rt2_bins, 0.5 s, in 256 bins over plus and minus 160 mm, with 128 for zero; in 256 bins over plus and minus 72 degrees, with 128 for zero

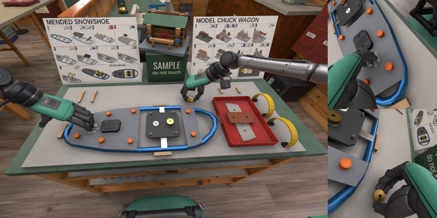R 543 -160 848, 0 -1 -100, 26 97 -1, 19, tips 15 31 124, 24 65 126, 6 65 125, -9 40 63, -21 40 56. L 397 321 877, 1 24 -97, 0 97 24, 96, tips 15 29 114, 21 -122 114, 4 -123 115, -13 -123 111, -29 -119 90. Base. Head -3 43. Camera 139 -6 1279, 63 -4 -78, -6 -100 1

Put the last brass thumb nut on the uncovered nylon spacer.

0 122 136 182 128 128 177 244 128 128 128 128 128 127 128 128 128 128 128 126 127 129 126 128 128 128 128 128 128 0 128 128 128 128 128 128 128 128 128 128 128 128 128 128 128 128 128 128 128 128
